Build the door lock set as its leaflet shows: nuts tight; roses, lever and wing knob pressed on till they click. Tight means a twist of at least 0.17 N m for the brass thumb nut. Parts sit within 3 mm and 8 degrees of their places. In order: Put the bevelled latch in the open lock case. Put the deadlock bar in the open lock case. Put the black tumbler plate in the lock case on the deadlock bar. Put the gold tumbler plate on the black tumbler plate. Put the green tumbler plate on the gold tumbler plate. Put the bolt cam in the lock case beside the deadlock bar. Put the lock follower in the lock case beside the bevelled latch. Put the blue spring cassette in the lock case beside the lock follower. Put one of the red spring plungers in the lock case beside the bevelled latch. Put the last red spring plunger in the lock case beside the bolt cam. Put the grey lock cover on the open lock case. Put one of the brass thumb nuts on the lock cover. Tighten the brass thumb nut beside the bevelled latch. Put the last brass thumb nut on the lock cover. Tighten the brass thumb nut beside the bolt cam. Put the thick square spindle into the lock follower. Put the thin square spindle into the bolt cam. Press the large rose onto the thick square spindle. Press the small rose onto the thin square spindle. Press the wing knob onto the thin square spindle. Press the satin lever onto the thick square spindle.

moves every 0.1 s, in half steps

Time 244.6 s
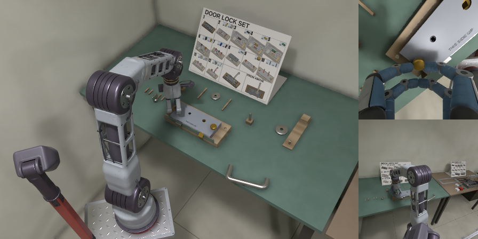C550 R464768491494600493512494401019t517484630i518519631m482506630r482494630e433665417

hold
Rt500499499i500502500m500500499r500500499
Rt500497500i500504501m500502499r500498499
Rt500494501i500508501m500508500r500492500
Rt501492501i500510500m500513501r500487501
Rt501493501m500514501r500486501
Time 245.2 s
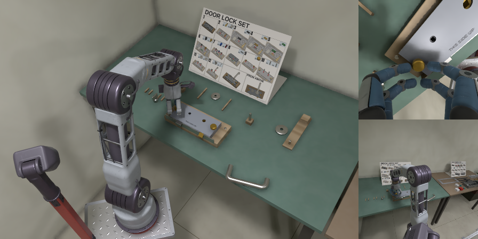C550 R464769491494600493512494401032t517478630i518526631m482513630r482487630e433665418

Rt501497500i500504499m500510501
Rt501500500i500500499
Ri500498500
Rt500501500r500499500
Ri500497500
Ri500497500
Ri500497500
Ri500497500
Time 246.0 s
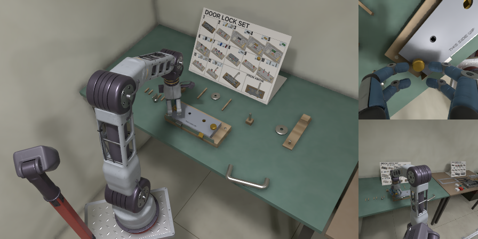C550 R464769491494600493512494401033t518476630i518525631m482523630r482477630e433665418

hold
R500502500500496500500i500498500
R500502496503476499500
R501502492504450500500
R503500488507430499500
R507504490507418499500
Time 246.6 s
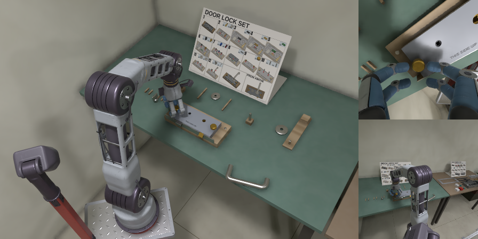C550 R464770489496600494541496409031t518476630i518523631m482523630r482477630e432664416

R507504488507412499500
R508504491507412499500
R508502491509418500500
R510502493506426501500
R506500496504454500500
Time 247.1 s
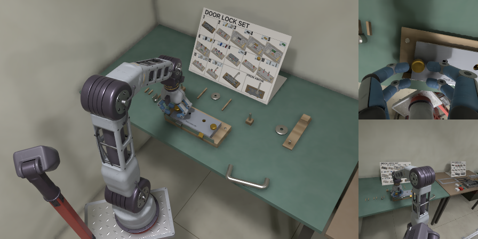C550 R466770487500600499589500455031t518476630i518523631m482523630r482477630e431664412

hold
R500500500500498500500
hold
Rt500501500i500498500m500498500r500502500
Rt500505500i500495500m500495500r500505500
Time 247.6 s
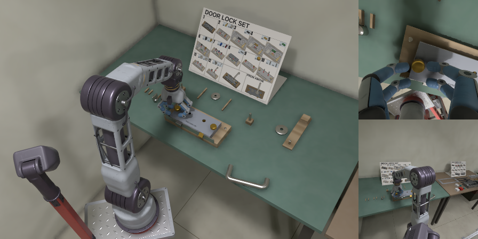C550 R467770487500600500595500468030t518477630i518523631m482522630r482478630e431664411

R500500500500502500500
Rt500504500i500495500m500495500r500505500
R500500500500504500500t500503500i500498500m500495500r500505500
Rt500498500i500500499m500495500r500505500
Rt500497500i500501500m500495500r500505500
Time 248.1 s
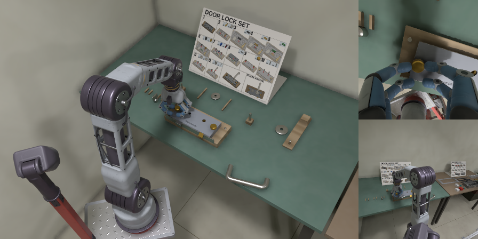C550 R467770487500600500594500466023t518480631i518520631m482515630r482485630e431664411

R500500500500502500500m500495500r500505500
R498500499500504500500m500495500r500505500
Rm500495500r500505500
R499500502500502500500m500495500r500505500
R499500502500504500500m500495500r500505500
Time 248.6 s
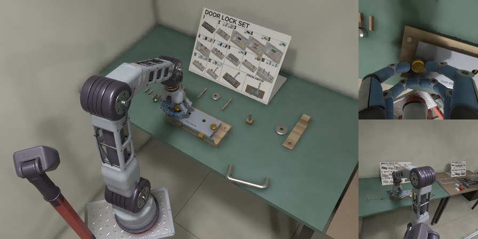C550 R466770487500600500593500464026t518478631i518520631m482508631r482492631e431664411

Rt500504499i500498499m500499499r500501499
Rt500512495i500486493m500489492r500511492
R500500500500502500500t500518490i500476485m500479483r500521483
R500500500500504500500t500520487i500470478m500474477r500526477
Rt500519488i500471479m500474478r500526478
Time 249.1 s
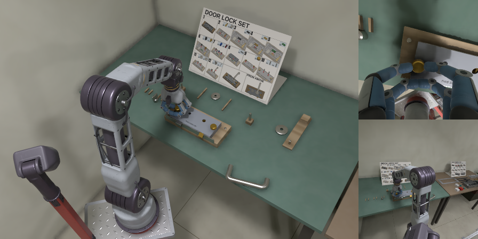C550 R466770487500600500592500461019t518483629i518518630m482505628r482495628e431664411

R500500500500502500500t501521488i500470479m500474479r500526479
R498500499500504500500
R497500501501516498500
R497500503500532500500
R495500502500544500500
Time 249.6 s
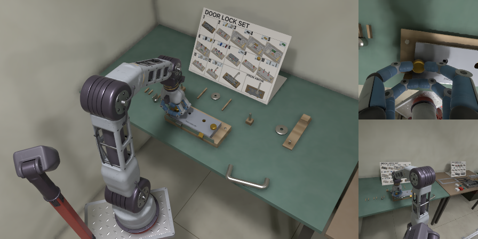C550 R466770488500600500586500448019t520484631i518518630m482505629r482495629e430664411

R493500501500550500500
R494500499500536500500
hold
hold
hold
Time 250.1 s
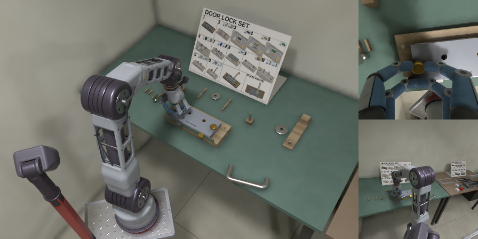C550 R466770489500600500574500433017t520484631i518518630m482505629r482495629e431664412

R493500495500512500500
R493500497500522500500
R493500497500518500500
hold
Rt498519486i501470479m500474478r500526478
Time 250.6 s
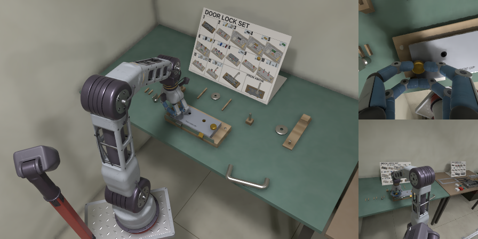C550 R465770489500600500567500426017t520485631i518518630m482505629r482495629e431664412

hold
Rt499515489i501476485m500479484r500521484
Rt501507496i500490496m500492495r500508495
Rt502501500i500499500m500499500r500501500
Rt502500500i500501500m500501500r500499500
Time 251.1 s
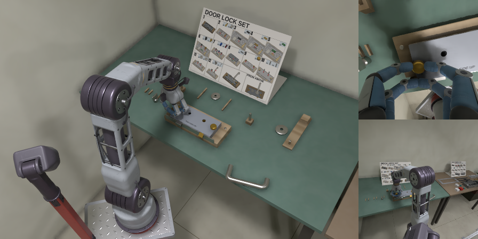C550 R465770489500600500566500425019t518483631i518518631m482505629r482494630e430664412

Rt501499500
Ri500500499m500500499r500500499
Rt500497500i500502499m500502499r500498499
Rt500493499i500506499m500508500r500492500
Rt500489501i500509500m500514501r500486501
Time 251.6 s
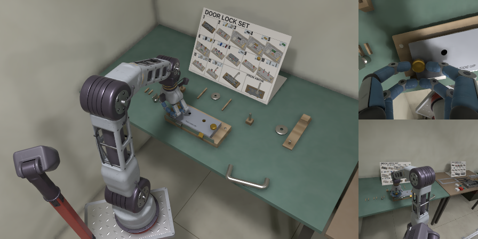C550 R465770488500600500567500425030t520477631i518523630m482511629r482489629e430664411

Rt499494500i500506500m500514501r500486501
Rt499499500i500502501m500510501
Rt499503499i500498500
Rt500503499i500497500
Rt500502500i500497500
Ri500497500
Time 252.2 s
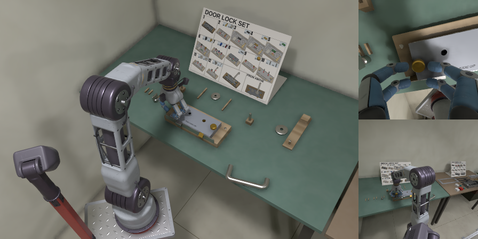C550 R465770488500600500567500425032t519476631i518525631m482523630r482477630e430664411

hold
Ri500499500
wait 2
R507472499t500503500i500497500m500497500r500503500
R521448496t500505500i500495500m500495500r500505500
R559448489500496500500i500495500
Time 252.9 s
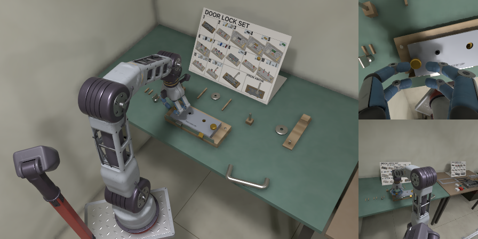C550 R466765488500600501567500425027t519479631i518521631m482521630r482479630e430663409

R599470484498492499500t500504500i500496500m500496500r500504500
R625486479498490499500t500500499i500499500m500499500r500500501
R634496478500490500500t500503498i500492497m500492497r500508497
R635500476500490500500t500499500i500499500m500499500r500501500
R637500477500490500500t500501500i500498499m500498499r500503499
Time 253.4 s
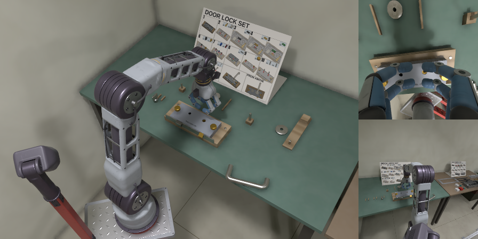C550 R500761482499600500573501432017t519482630i518515629m482515629r482485629e439665415

R637500477499490497500t500500501i500503502m500503502r500498502
R637502477499490497500i500502501m500502501r500498501
R632502477499490497500
R625502479500492500500
R595512483500494500500
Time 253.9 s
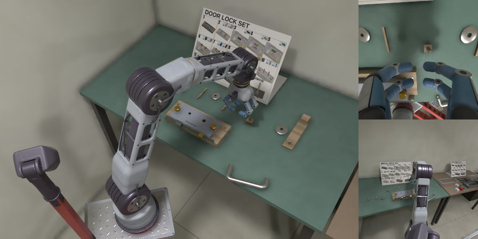C550 R534761476499600500578501438019t519482631i518517631m482517630r482483631e458671422

R561522490499496497500
R528516497
R509506500
hold
R500500500
R500502500
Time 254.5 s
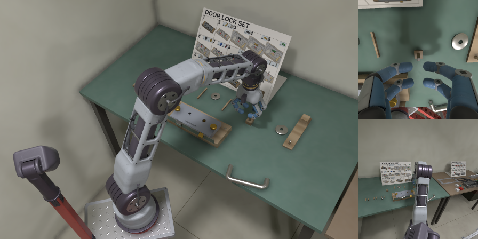C550 R539764475500600500579499439019t519482631i518517631m482517630r482483631e464674424

R502520501
R503538499
R503546499
R500540500502500501500
R500526500
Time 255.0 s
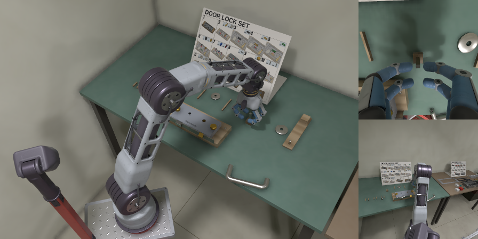C550 R540773475500600500579500439019t519482631i518517631m482517630r482483631e466675425

hold
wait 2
Rt500504500i500497500m500497500r500504500
Rt500506500i500495500m500495500r500505500
Ri500495500r500505500
Rt500504500i500495500m500495500r500505500
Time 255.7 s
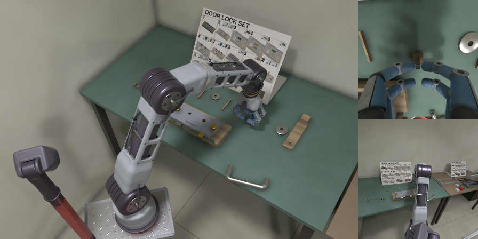C550 R540773475500600500579500439010t519488631i518513631m482513631r482487631e466675425

Rt500503500i500495500m500495500r500505500
Rt500503500i500495500m500495500r500505500
Rt500498500i500500499m500495500r500505500
Rt500500499i500499499m500498500r500502500
Rt500503497i500494497m500496497r500504497
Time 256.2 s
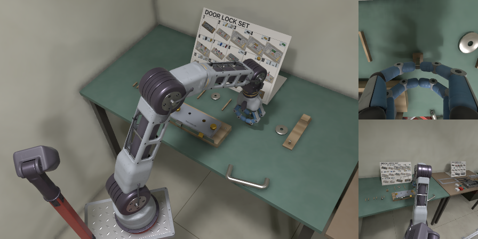C550 R540773475500600500579500439007t519488631i518511631m482507631r482493631e466675425

Rt500507496i500490495m500492494r500508494
Rt500509495i500487493m500489492r500511492
Rm500490494
hold
hold
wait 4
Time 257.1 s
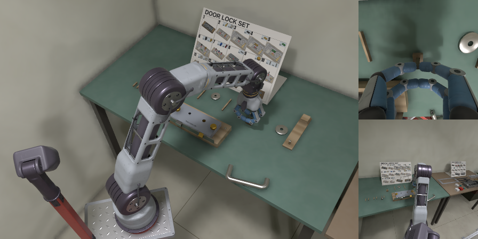C550 R540773475500600500579500439003t519490630i518509630m482505629r482494629e466675425

R500482500
R500462500
R500444500
R496438500
R478428499
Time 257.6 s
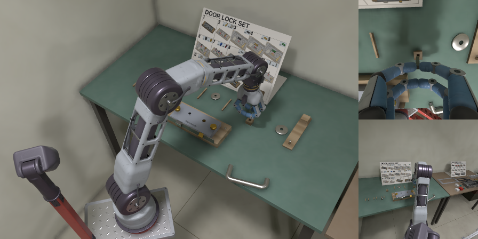C550 R539763475500600500579500439003t519490630i518509630m482505629r482494629e464674424

R456428496
R423452492
R397482492
R382496490
R380500489
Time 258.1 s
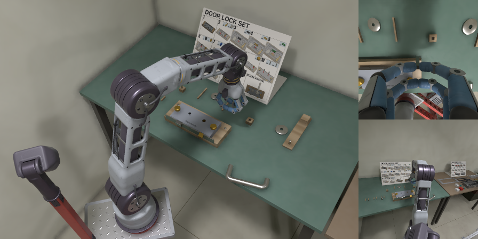C550 R519753473501600500579500439003t519490630i518509630m482505629r482494629e447667415

R382500490
R388500490499500502500
R410500491
R435500493
R467500496
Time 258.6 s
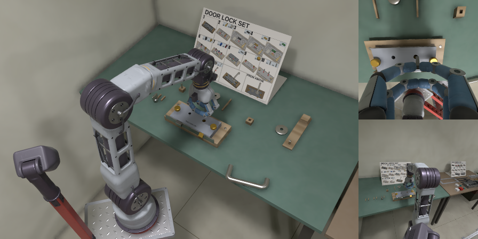C550 R494753471501600500579500439003t519490630i518509630m482505629r482494629e431663405

hold
hold
R500500500
R500502500
R500508500498500499500
R503516499497502497500
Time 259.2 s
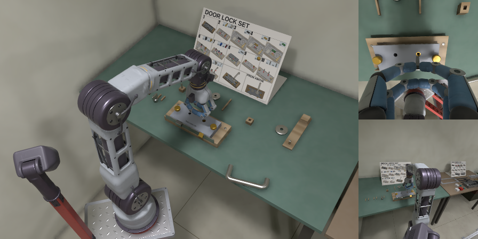C550 R492754471500600500579500439003t519490630i518509630m482505629r482494629e431663404

R503522499
R500526500
R500530500
R500528500
R500518500
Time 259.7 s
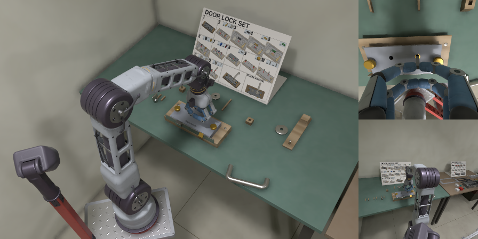C550 R492760471501600499579498438003t519490630i518509630m482505629r482494629e432663406

R500506500
hold
hold
R500502500499500497500
R500504500
R499506502499502497500
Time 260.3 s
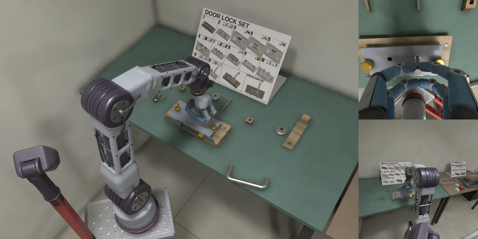C550 R492762471503600498579497438003t519490630i518509630m482505629r482494629e432663406

R500508500
hold
hold
R500500500
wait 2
R500506500502498501500
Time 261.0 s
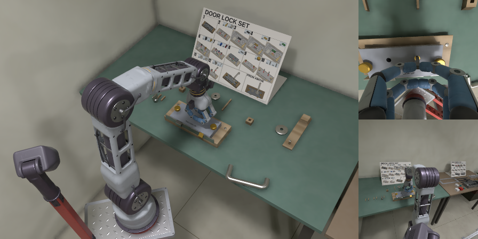C550 R492763471503600498578496437003t519490630i518509630m482505629r482494629e432663406

R500514500501498503500
R500516500
R500512500
R500506500
hold
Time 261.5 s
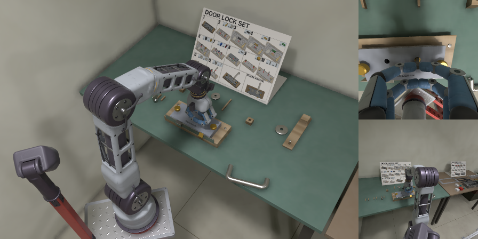C550 R492766471502600499578498438003t519490630i518509630m482505629r482494629e433663407

hold
Rt500504498i500493496m500495497r500505497
Rt500500501i500499500m500499500r500501500
Rt500499500i500501500m500501500r500499500
hold
R500502500t500499499i500501499m500501499r500499499
Rt500499500i500501500
Rt500495500i500505500m500505500r500495500
Rt500494500i500506500m500507501r500493501
Rt500496500i500504500m500507501r500493501
